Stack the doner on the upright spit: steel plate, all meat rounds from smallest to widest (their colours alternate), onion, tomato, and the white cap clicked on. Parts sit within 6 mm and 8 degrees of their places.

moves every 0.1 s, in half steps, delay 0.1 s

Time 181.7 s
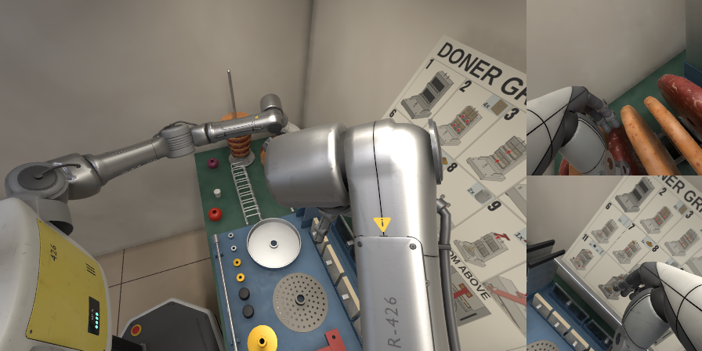C548 R533595308500600500589500546104t509490633i525612635m507613635r489613631e514581218 L521681443484599495405483473050t513482634i525416635m506415635r488415631e420635414

L452502487506500473500
L452504487506500473500m500502501
L453506486507500474500m500503501
L455508486507500474500
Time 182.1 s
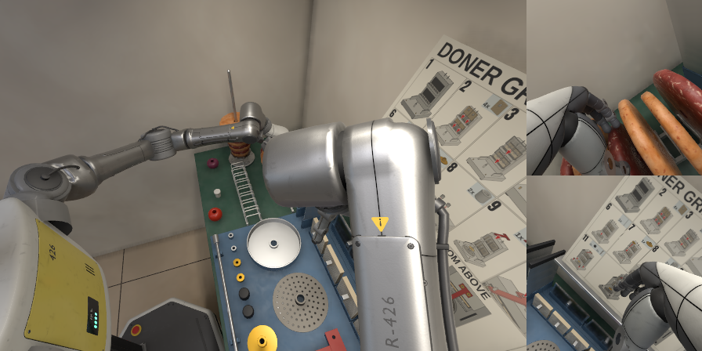C548 R532594309500600500589500546104t509490633i525612635m507613635r489613631e514581218 L512680440504600502404505472050t513482634i525416635m506415635r488415631e399645420

L455510486506500473500
L456512485506500473500
L455514486506500473500m500504500
L457516487506500476500
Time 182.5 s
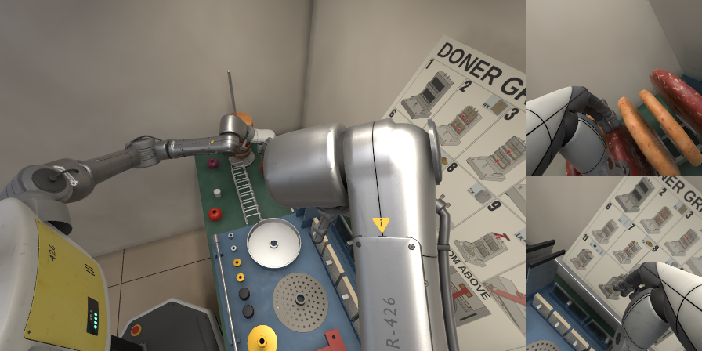C548 R532594309500600500589500546104t509490633i525612635m507613635r489613631e514581218 L504681438525596508407526473050t513482634i525416635m506415636r488415631e381655420

L459516487506500476500
L459520487507500474500
L459522487508500473500
L459524487506500473500m501502500
